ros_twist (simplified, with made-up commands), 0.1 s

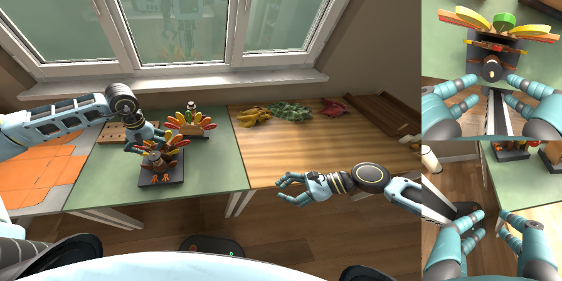R 323 -231 134, 2 73 -69, 100 -1 2, 23, tips 19 -20 131, 19 20 131, -19 20 131, -19 -20 131. L 420 269 191, 2 1 -100, 37 -93 -1, 40, tips 19 28 113, 19 -28 113, -19 -29 113, -19 28 113. Base. Camera 128 6 632, 62 6 -78, 9 -100 0

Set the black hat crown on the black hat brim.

right_twist: {linear: {x: 0.000, y: 0.000, z: 0.000}, angular: {x: 0.00, y: 0.00, z: 0.00}}
right_gripper: {position: 0.023}
right_thumb: {thumb_x: 0.000, thumb_y: 0.000, thumb_z: 0.000}
right_index: {index_x: 0.000, index_y: 0.000, index_z: 0.000}
right_middle: {middle_x: 0.000, middle_y: 0.000, middle_z: 0.000}
right_ring: {ring_x: 0.000, ring_y: 0.000, ring_z: 0.000}
left_twist: {linear: {x: 0.000, y: 0.000, z: 0.000}, angular: {x: 0.00, y: 0.00, z: 0.00}}
left_gripper: {position: 0.040}
left_thumb: {thumb_x: 0.000, thumb_y: 0.000, thumb_z: 0.000}
left_index: {index_x: 0.000, index_y: 0.000, index_z: 0.000}
left_middle: {middle_x: 0.000, middle_y: 0.000, middle_z: 0.000}
left_ring: {ring_x: 0.000, ring_y: 0.000, ring_z: 0.000}
cmd_vel: {linear: {x: 0.000, y: 0.000}, angular: {z: 0.00}}
